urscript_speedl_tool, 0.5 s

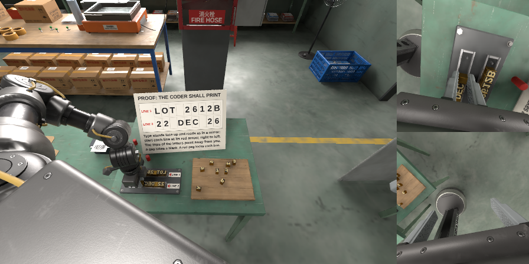R 463 348 119, 0 100 0, 88 0 -47, 110. L -246 704 315, 0 100 0, 3 0 100, 19. Base. Head 28 50. Camera 743, 0 77 64, 100 0 0

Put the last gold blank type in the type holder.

speedl(in_tool([0.000, 0.000, 0.000, 0.00, 0.00, 0.00]), a=5) # right
rq_move(0) # right
speedl(in_tool([-0.007, 0.000, 0.018, 0.00, 0.00, 0.00]), a=5) # left
rq_move(232) # left
set_base([0.000, 0.000, 0.000])
set_head([0.00, 0.00])
